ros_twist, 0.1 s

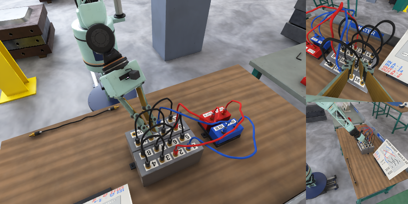R 1004 12 176, 58 20 -79, 33 -94 0, 16. Base. Camera 1355 -116 721, -63 26 -73, 41 91 -3

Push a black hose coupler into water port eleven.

twist: {linear: {x: -0.053, y: -0.029, z: 0.001}, angular: {x: 0.00, y: 0.00, z: 0.00}}
gripper: {position: 0.026}
cmd_vel: {linear: {x: 0.000, y: 0.000}, angular: {z: 0.00}}
